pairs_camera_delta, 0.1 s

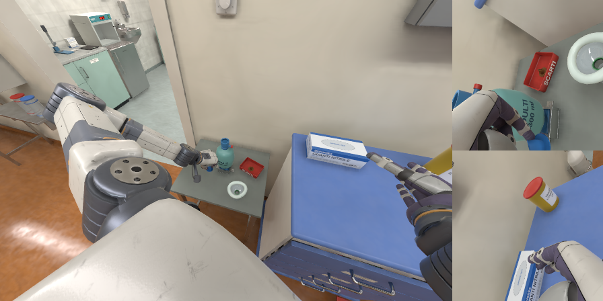R 357 27 321, -5 -60 80, 94 23 24, 96, tips 15 -12 123, 21 106 124, 4 106 125, -13 107 122, -28 104 102. L -85 85 780, -12 44 89, -91 30 -27, 6, tips 15 -31 124, 16 -60 126, 7 -44 69, -10 -41 61, -22 -40 55. Base. Head 46 48. Camera 1530, 0 -67 -74

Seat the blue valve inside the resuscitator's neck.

R: position x=+0 y=+0 z=+0 | L: position x=+5 y=-40 z=-33 rotation rx=-0.1 ry=+0.1 rz=+0.1 grip=-6 thumb thumb_x=+1 thumb_y=-5 thumb_z=-1 index index_x=+1 index_y=+5 index_z=-1 middle middle_x=+0 middle_y=+0 middle_z=+0 ring ring_x=+0 ring_y=+0 ring_z=+0 little little_x=+0 little_y=+1 little_z=+0 | base forward=+0 left=+0 turn_left=+0.0 | head pan=-0.1 tilt=-0.1
